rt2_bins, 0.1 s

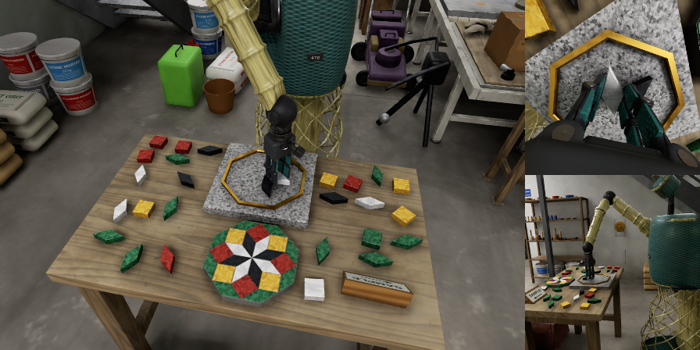R 641 -177 78, -1 -1 -100, 51 -86 0, 34. Base. Camera 1458 -282 852, -72 5 -69, 6 100 1

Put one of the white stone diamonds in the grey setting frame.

0 128 128 126 128 128 128 201 128 128 128
